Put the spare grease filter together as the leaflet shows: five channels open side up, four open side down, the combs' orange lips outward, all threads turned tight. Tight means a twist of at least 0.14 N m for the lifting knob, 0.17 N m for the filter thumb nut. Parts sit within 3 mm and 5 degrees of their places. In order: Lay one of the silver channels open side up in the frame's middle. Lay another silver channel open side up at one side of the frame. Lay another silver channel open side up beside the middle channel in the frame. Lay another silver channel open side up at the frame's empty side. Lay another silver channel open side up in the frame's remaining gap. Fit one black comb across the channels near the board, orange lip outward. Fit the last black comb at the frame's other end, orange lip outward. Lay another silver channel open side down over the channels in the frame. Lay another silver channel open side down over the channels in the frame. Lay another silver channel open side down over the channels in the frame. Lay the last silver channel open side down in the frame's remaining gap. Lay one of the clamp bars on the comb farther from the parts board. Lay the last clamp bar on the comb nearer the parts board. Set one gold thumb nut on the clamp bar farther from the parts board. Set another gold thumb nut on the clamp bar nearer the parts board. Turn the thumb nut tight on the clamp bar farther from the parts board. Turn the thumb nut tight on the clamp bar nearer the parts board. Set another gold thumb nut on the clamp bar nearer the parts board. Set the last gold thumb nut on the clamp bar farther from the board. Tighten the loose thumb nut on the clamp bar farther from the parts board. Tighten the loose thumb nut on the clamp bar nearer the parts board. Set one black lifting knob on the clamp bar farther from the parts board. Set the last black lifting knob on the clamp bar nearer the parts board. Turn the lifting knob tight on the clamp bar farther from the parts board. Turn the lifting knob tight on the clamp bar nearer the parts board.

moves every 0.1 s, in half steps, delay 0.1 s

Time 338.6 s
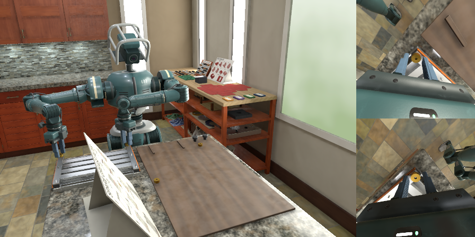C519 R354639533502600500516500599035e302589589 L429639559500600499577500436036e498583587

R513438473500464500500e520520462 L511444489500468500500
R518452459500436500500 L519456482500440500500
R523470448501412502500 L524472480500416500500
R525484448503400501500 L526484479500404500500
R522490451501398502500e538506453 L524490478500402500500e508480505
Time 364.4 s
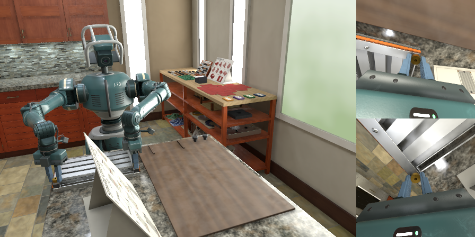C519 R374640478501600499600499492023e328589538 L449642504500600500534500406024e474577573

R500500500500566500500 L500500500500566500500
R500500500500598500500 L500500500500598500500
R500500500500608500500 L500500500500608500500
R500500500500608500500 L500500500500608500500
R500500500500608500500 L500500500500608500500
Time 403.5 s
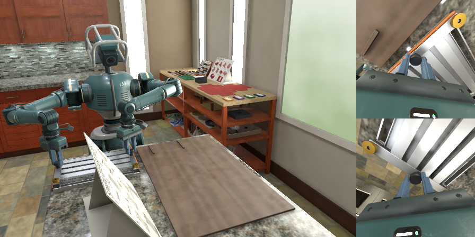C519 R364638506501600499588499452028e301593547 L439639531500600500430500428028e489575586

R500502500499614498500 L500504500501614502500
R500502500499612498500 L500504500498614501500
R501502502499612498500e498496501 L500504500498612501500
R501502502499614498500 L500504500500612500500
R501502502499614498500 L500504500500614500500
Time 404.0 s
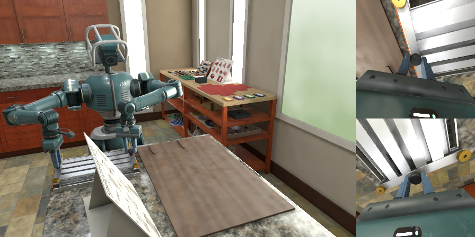C519 R364638506501600500503500400028e301593547 L439639531500600500403500523028e490577586

R501502502499612498500 L500504500501614502500
R501502502499612498500 L500504500501614502500e500500500
R501502502499612498500 L500504500500614500500
R501502502500614500500 L500504500500614500500
R501502502502614499500 L500504500500614500500
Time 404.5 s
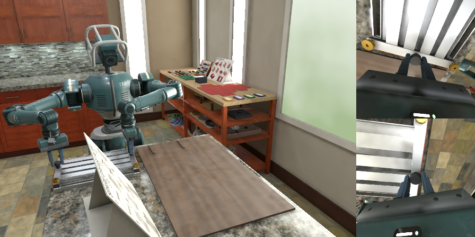C519 R364638506501600499415501447028e301594547 L439639531500600500471500596028e490578586

R501502502501612497500 L500504500500614500500
R501502502502612499500e500498500 L500504500500614500500
R501502502501612497500 L500504500500612500500
R501502502501612497500 L500504500500612500500
R503502501501614497500 L500504500500614500500
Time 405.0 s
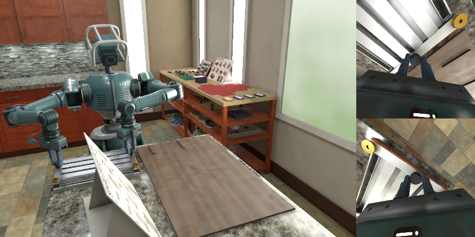C519 R364638506501600499412501547028e301594547 L439639531500600500568501573028e490580586

R503502501499614498500 L500504500500614500500
R503502501499612498500 L499504498500614500500
R503502501499612498500 L499504498500614500500
R503502501499606498500e498498501 L499504498500606500500
R503502501499566498500 L499504498500568500500
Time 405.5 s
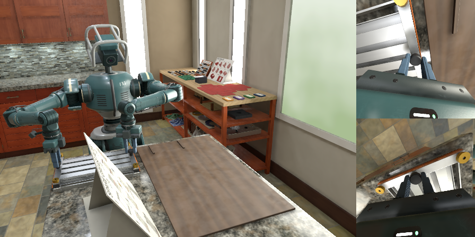C519 R364638506500600500496500600028e301596547 L439639531500600500598500478028e490582586

R503502501499524498500
hold
hold
R503502501499500498512 L499504498500500500512
hold
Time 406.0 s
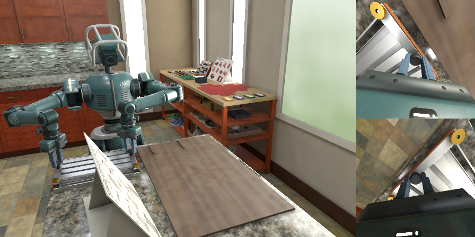C519 R364638506500600500525500597028e301595547 L439639531500600500587500451028e490582586

L500502500
hold
R500498500500492500500 L500498500498494501500
R500500500500456500500 L500498500500458500500
R500500500500418500500 L500500500500418500500
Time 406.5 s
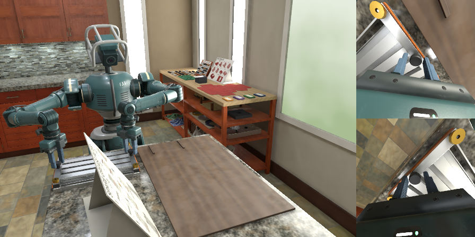C519 R364638506501600500523500597040e301595548 L439639531499600500588500452040e491582586

R500500500498398501500 L500500500500398500500
R499500498498394501500 L500500500500394500500e501488502
R500500500500394500500 L500500500500394500500
R500500500500394500500 L500500500500394500500
R500500500500394500500 L500500500501394502500
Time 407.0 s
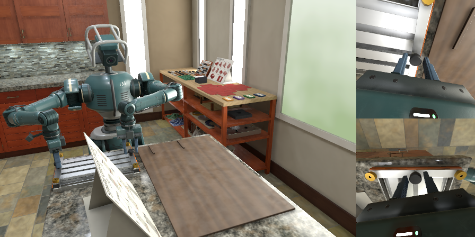C519 R364638506501600499440501580040e301595548 L439639531500600500593500537040e490580586

R500500500500394500500 L500500500501394502500
R500500500498396501500 L500500500500394500500
R500500500498394501500 L500500500500394500500
R500500500501394502500 L500500500500396500500
R500500500501394502500 L500500500502394499500
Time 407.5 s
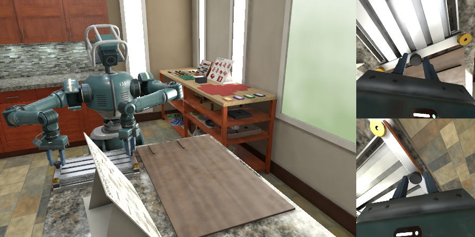C519 R364638506501600499400501494040e301595548 L439639531499600499520501598040e490580586

R500500500500394500500e496492501 L500502500500394500500
R500500500500396500500 L500502500500394500500
R500500500500396500500 L500500500500394500500
R500502500500394500500 L500500500500394500500
R500502500500394500500 L500500500500396500500e498486501
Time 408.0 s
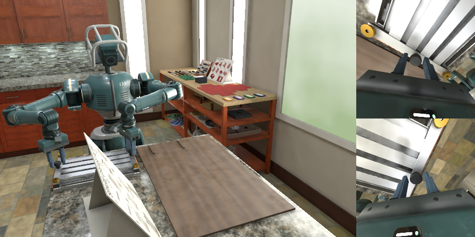C519 R364638506501600499449500414040e301594547 L439639531499600500430500571040e490579586

R500500500500394500500 L500500500500396500500
R500498500500394500500 L500498500500394500500
R500500500500394500500 L500500500500394500500
R500500500498394501500 L500500500500394500500
R500500500498394501500 L500500500500394500500
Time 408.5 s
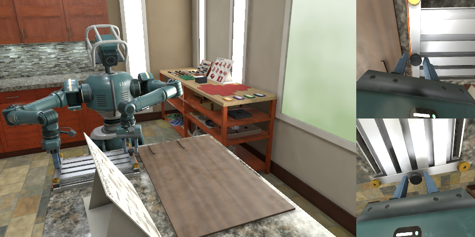C519 R364638506501600500544499410040e301594547 L439639531500600500402499482040e490576586

R500500500500394500500 L500500500500394500500
R500500500501402502500 L500500500500402500500
R500500500500438500500 L500500500500438500500
R500500500500478500500
hold
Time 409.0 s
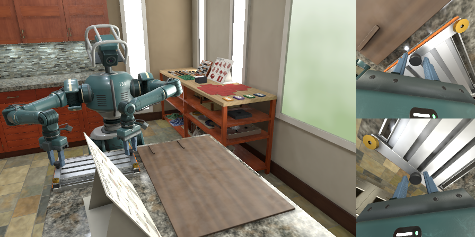C519 R364638506501600499596498474040e300593548 L439639531500600499449499414040e490575586

hold
R500500500500500500460 L500500500500500500460
hold
hold
hold
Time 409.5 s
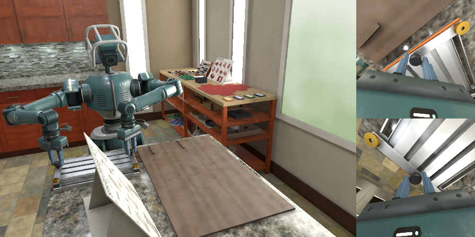C519 R364638506501600499597499475029e300593548 L439639531500600499451499413031e490575586

hold
hold
R502500499500524500500e498494501 L500500500500524500500
R502500499500566500500 L500500500500566500500
R500500500500594500500 L500500500500594500500
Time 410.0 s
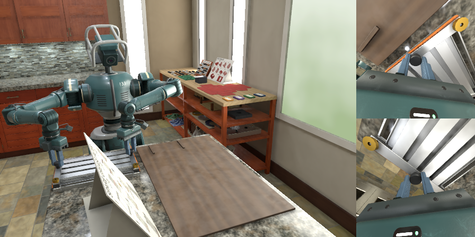C519 R364638506501600499593499462028e300593548 L439639531500600499439499420028e490575586

R500500500500604500500 L500500500500604500500
R500500500500606500500 L500500500500606500500
R500500500499606498500 L500500500500606500500
R500500500499606498500 L500500500500606500500
R500500500501606497500e498496501 L500500500500606500500
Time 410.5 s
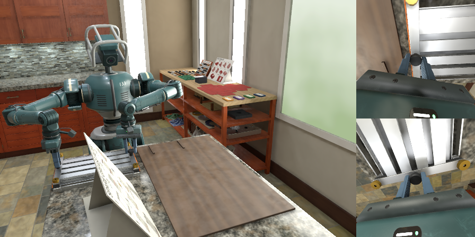C519 R364638506501600499522499402028e301594547 L439639531499600500400499505028e490577586

R501500502499606498500 L500500500500606500500e500500500
R501500502499606498500 L500500500500606500500
R501500502502606499500 L500500500500606500500
R501500502500606500500 L500500500500606500500
R501500502499604498500 L500500500500604500500
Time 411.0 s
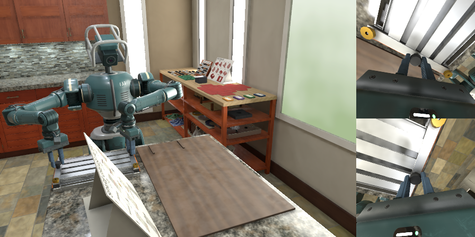C519 R364638506501600499431500428028e301594547 L439639531499600500449500586028e490578586

R501500502501606497500 L500500500498606501500
R501500502501606497500 L500500500498606501500
R501500502501606497500 L500500500500606500500
R501500504501606497500 L500500500500606500500
R501500504499606498500 L500500500498606501500
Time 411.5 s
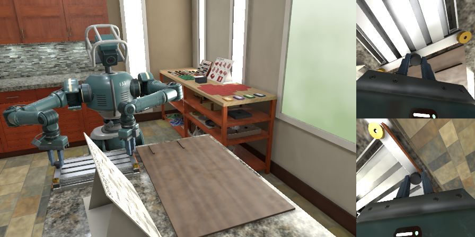C519 R364638506500600499402501517028e301595547 L439639531500600500542500591028e490580586

R501500504499604498500e498496501 L500500500498606501500
R503500503499604498500 L500500500498606501500
R503500501499606496500 L500500500498606501500
R503498501499606496500 L500500500498606501500
R503498501499606496500 L500500500500606500500
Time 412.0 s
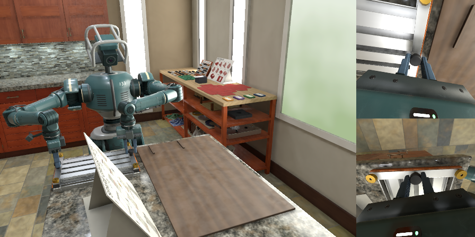C519 R363638506500600500460501591028e301595547 L439639531500600500599500515028e491582586

R503498501499606498500 L500500500500606500500e501494502
R503498501499582498500e498498501 L500500500499582503500
R503498501499540498500 L500500500501540502500
hold
hold
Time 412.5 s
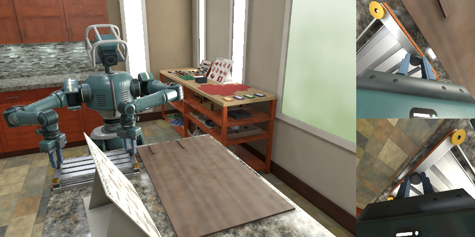C519 R363638506501600500525500597028e301595547 L439639531500600500587500450028e490581586

R503498501499500498512 L500500500500500500512
hold
hold
hold
R500500500500492500500 L498500501501492502500
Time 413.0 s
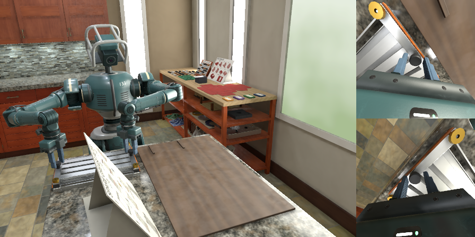C519 R364638506501600500525500597040e301595548 L439639531500600500587500450040e490581586

R500500500498456501500 L500500500501456502500
R500500500498416501500 L500500500500418500500
R499500498500398500500 L500500500500398500500
R500500500500396500500 L500498500500394500500
R500500500500394500500 L500500500500394500500
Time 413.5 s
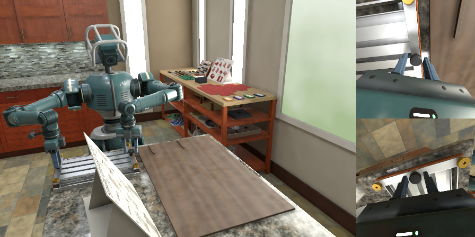C519 R364638506502600499466501594040e301595548 L439639531499600500600501509040e490581586

R500500500499394503500 L500500500500394500500
R500500500499394503500 L500500500500394500500
R500500500500394500500 L500500500500394500500
R500500500500394500500 L500500500500396500500
R500500500500394500500 L500500500500396500500
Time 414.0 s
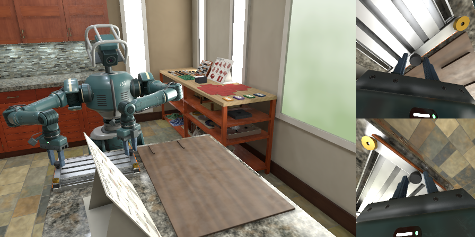C519 R364638506501600499403501523040e301595548 L439639531499600500548501588040e490580586

R500500500500394500500 L500500500500394500500
R500500500500396500500 L500500500500394500500
R500500500498396501500 L500500500500394500500
R500500500498394501500e496492501 L500500500501394502500
R500500500500394500500 L500500500501394502500
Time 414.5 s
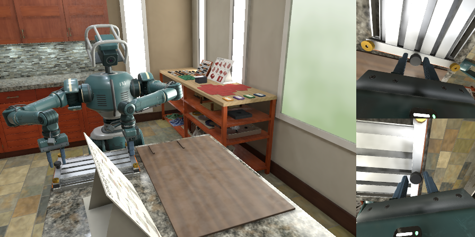C519 R364638506501600499426500432040e301595548 L439639531500600500454500589040e490579586

R500500500500394500500 L500500500500394500500e498488501
R500500500501394502500 L500500500500394500500
R500500500501394502500 L500500500500396500500
R502500499500394500500 L500498500500394500500
R500500500500394500500 L500500500502394499500
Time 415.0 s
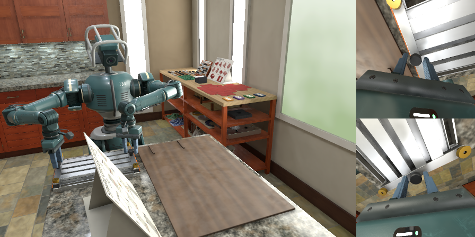C519 R364638506501600499516499401040e301594547 L439639531499600499401499511040e490577586

R498500501500394500500 L500500500502394499500
R500500500500396500500 L500500500500394500500
R500500500500396500500 L500500500500394500500
R500500500498402501500e498494501 L500500500500402500500
R500500500498438501500 L500500500500438500500
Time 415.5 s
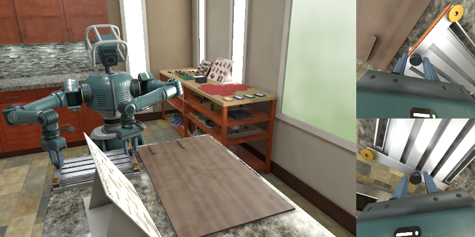C519 R364638506501600499590499457040e301594548 L439639531499600500435500424040e490576586

R500500500500476500500
hold
hold
R500500500500502500460 L500500500500500500460
hold
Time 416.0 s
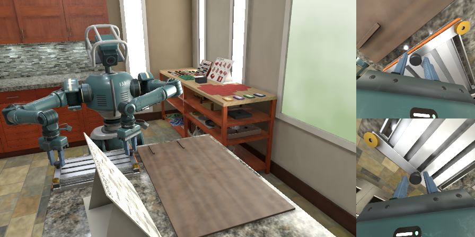C519 R364638506501600499597498475039e300593548 L439639531499600500450499413040e490575586

hold
hold
R500500500500506500500 L500500500500508500500
R500500500500542500500 L500500500500544500500
R500500500500582500500 L500500500500582500500
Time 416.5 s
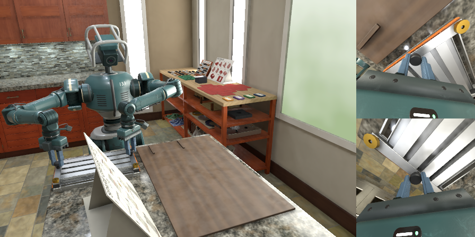C519 R364638506501600499595498470028e300593548 L439639531499600500445499416028e490575586

R500500500500602500500 L500500500500602500500e500502500
R500500500500606500500 L500500500500606500500
R500500500500606500500e498494501 L500500500500606500500
R500500500501606497500 L500500500500606500500
R500500500501606497500 L500500500498606501500
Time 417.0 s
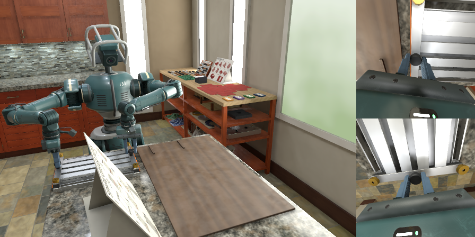C519 R364638506501600499531499405028e301593547 L439639531500600500400500495028e490576586

R500500500500606500500 L500500500498606501500
R501500502500606500500 L500500500500606500500
R501500502499606498500 L500500500500606500500
R501500502501606497500 L500500500500604500500
R501500502501606497500 L500500500500604500500
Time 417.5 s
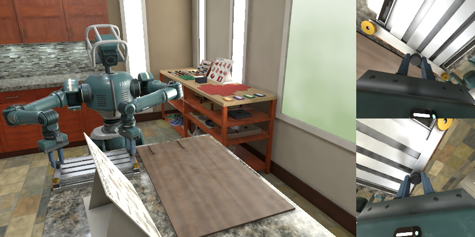C519 R364638506501600499438500421028e301594547 L439639531500600500440500580028e490579586

R501500502500606500500 L500500500498606501500
R501500502502606499500 L500500500498606501500
R501500502501604497500 L500500500500606500500
R501500502499604498500e498496501 L500500500500606500500
R501498502499606498500 L500498500500606500500
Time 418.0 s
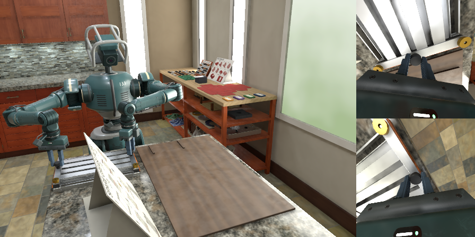C519 R364638506500600499400501507028e301595547 L439639531500600500533500594028e490580586

R501498504501606497500 L500498500500606500500e500500500
R503498503499606498500 L500498500500606500500
R503498503499606498500 L500498500498606501500
R503498501499606496500 L500498500498606501500
R503498501499606496500 L498498501500606500500
